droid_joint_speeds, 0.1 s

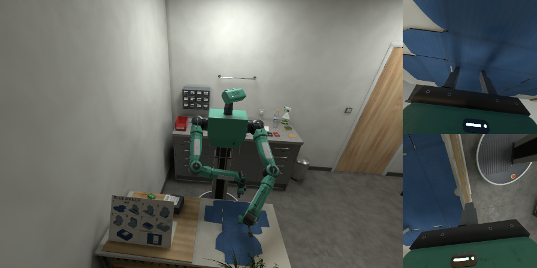R joints 58 -1 -101 90 -122 81 6, 386 138 919, 0 0 -100, -100 0 0, 0. L joints 61 15 -86 45 88 -94 31, 608 163 898, -50 0 -87, 0 -100 0, 49. Torso joints 852. Base. Camera 1514 -88 2122, -87 -8 -49, -10 99 2

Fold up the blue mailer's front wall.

[-0.01, -0.01, 0.00, -0.05, 0.00, -0.02, -0.03, 1.00, 0.00, 0.00, 0.00, 0.00, 0.00, 0.00, 0.00, 0.54, 0.000, 0.000, 0.000, 0.00]
